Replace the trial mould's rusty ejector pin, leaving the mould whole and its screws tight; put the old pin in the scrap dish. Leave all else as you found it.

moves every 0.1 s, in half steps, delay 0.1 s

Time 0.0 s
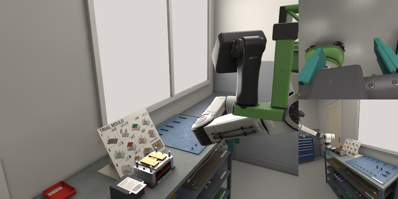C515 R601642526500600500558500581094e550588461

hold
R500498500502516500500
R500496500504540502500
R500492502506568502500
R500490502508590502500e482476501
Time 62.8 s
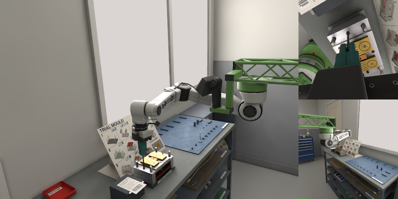C515 R483635508500600500429500571004e541575572

R500502500500380500500e496520502
R500502500500380500500
R500502500500380500500e497514500
R500502500500380500500
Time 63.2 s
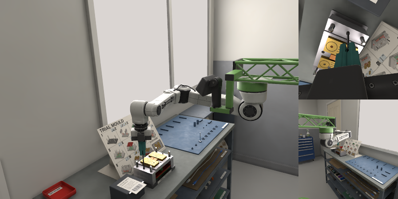C515 R483635508500600499400500491004e541579573

R501502501501380501500e499510501
R501502501501380501500
R500502500500380500500e497508497
R500502500500388500500
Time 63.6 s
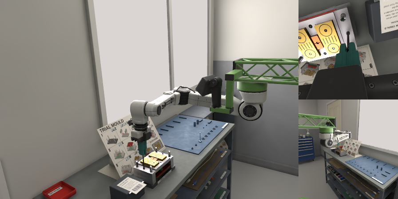C515 R483635508500600500442500418004e540582573

R500502500500428500500
hold
hold
hold
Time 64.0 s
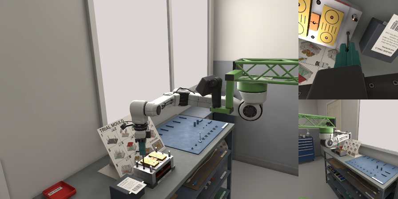C515 R483635508501600499492499400004e540583573

R500492500500506500500
R501480501500516500500
R503464503501540501500
R506460506501564501500e507466504
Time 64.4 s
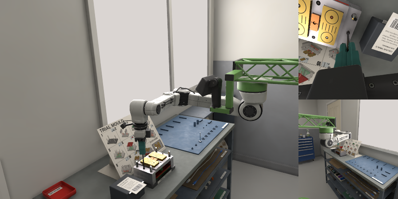C515 R483633508500600499487499401004e540582573

R512466511500586500500e510462510
R515474517500602500500e515470519
R519482521500610500500e515474522
R520488522499612499500e518474525
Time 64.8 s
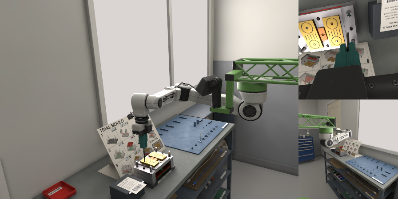C515 R485627511500600500434500425004e542576575

R522496523499612499500e519474526
R525498526501612499500e521478528
R525498526500612500500e522472526
R526500528500612500500e526468528
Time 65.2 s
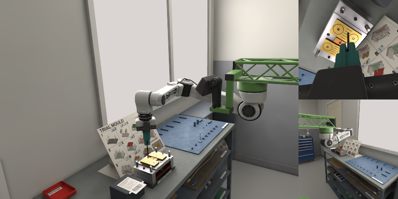C515 R490625516500600500400500497004e546570581

R525498529500612500500e528470529
R525498526499612499500
R525500526499612499500e519498529
R526500528500612500500
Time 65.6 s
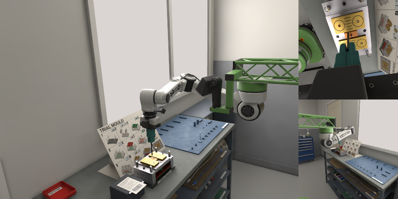C515 R495625521500600500430500571004e552564586

R526500528500614500500e521508533
R525498526500612500500e521500528
R525500526499612499500e522496526
R525498526500612500500e522498526
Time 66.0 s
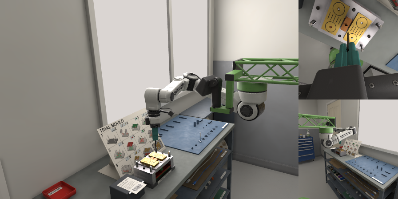C515 R500625527500600500504500600004e556565593

R525500526500612500500e525496526
R525500526500612500500e522508529
R526498528500612500500e523502528
R525500526500610500500e529484522
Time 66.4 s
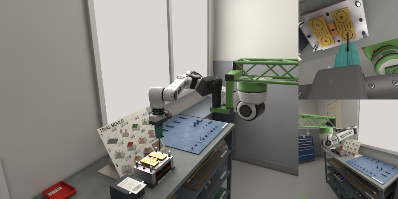C515 R506625533500600500576500565004e561564599

R520502522500602500500e527472512
R515508517500586500500e521476509
R512522511499552499500
R509532508500520500500
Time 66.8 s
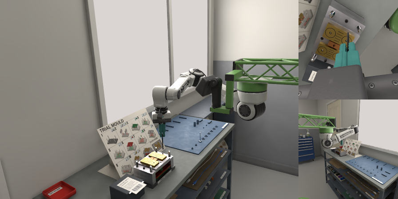C515 R510626537500600500600500498004e566560602

R504524504500504500500
R500508500
hold
hold
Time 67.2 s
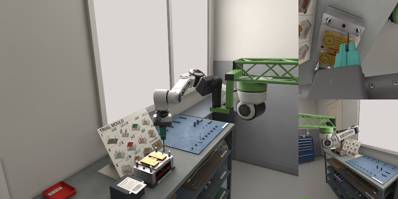C515 R511631539500600500599500489004e567562603

hold
hold
hold
R501498499
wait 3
R493506516
R487512529
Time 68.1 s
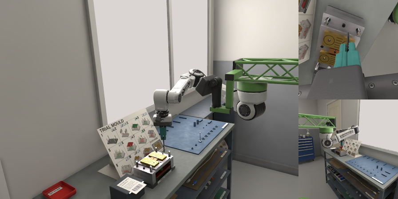C515 R511631539500600500599500489004e567562603

R491516524
R496516510
R499512501501500501500
R500510500
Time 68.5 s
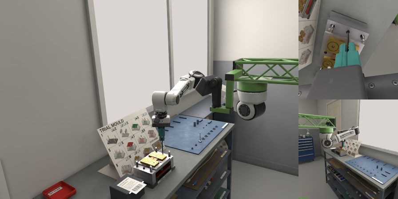C515 R509634543500600500599500489004e567565605

R501510499
R501510499
R500506500
hold
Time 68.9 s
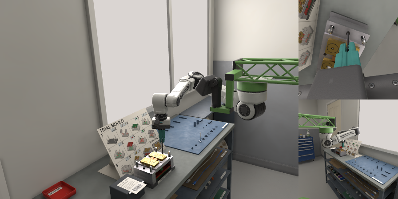C515 R509636542500600501599500489004e567566605

hold
R500500500500488500500
R500500500500472500500e500502500
R500500500500452500500
R500500500500434500500
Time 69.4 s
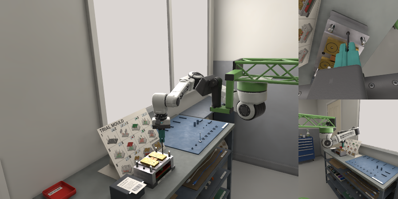C515 R509636543500600500600500499004e567566605

R500500500500410500500e497522506
R500500500500390500500
R500500500500380500500e496524504
R500500500500378500500
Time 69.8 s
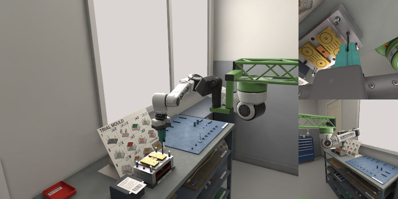C515 R509636543500600500582500557004e566571606

R500500500500380500500
R500500500500380500500e499526507
R500500500500380500500
R500500500500378500500e497522503
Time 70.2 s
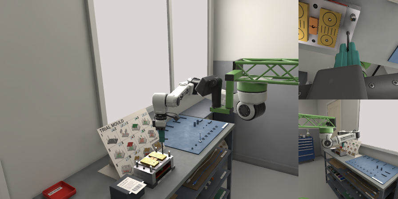C515 R509636543500600500508500600004e566576608

R500500500500378500500
R500500500500380500500e499516501
R500500500500380500500
R501500499500378500500
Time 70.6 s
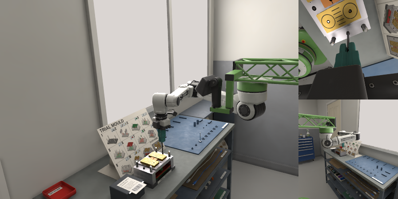C515 R509636543500600500428500569004e565581608

R501500499500378500500e497518500
R501500499500380500500
R500500500500380500500e497516500
R500500500500378500500
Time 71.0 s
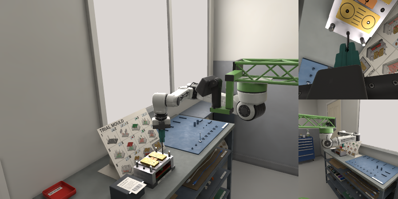C515 R509636543500600500401500488004e565585608

R500500500500378500500e499518501
R500502500500380500500
R501502499500380500500e496512496
R501500499500378500500
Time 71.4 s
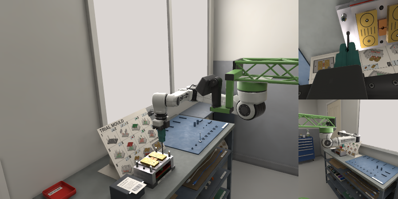C515 R509636543500600500446500416004e564588608

R501500499500378500500e497514500
R500500500500380500500
R500502500500380500500
R500502500500386500500e497512497
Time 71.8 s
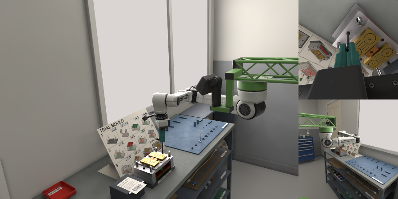C515 R509636543500600500531500405004e563591608

R501502499500428500500
R500502500500472500500
hold
hold
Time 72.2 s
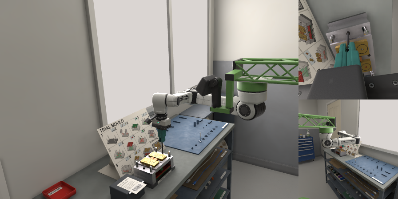C515 R509636543500600500576500435004e563593608

R501494499e499488499
R501486499500510500500e501462499
R500484500500550500500e506446500
R500490500500594500500e504458498
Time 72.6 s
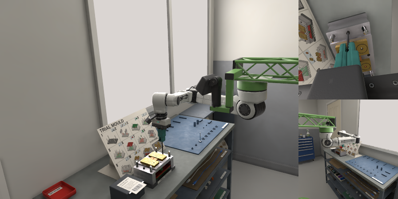C515 R509635542500600500574500433004e563589608

R500492500500616500500e504472501
R500498500499620501500e504480501
R500500500499620501500
R501500501500622500500e503478497
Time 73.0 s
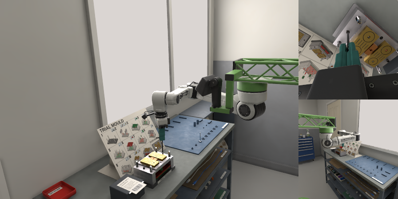C515 R509633542500600500508500400004e564582608

R500498500500622500500
R500498500500620500500e503474497
R500498500500620500500
R500500500500620500500
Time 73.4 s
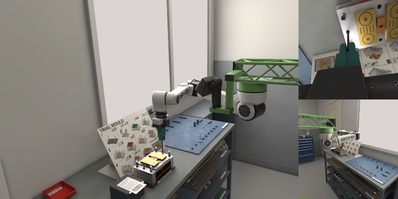C515 R509633542500600500428500431004e565578608

R500500500500620500500
R500498500500618500500
R500498500500618500500
R503500500500618500500e506474497
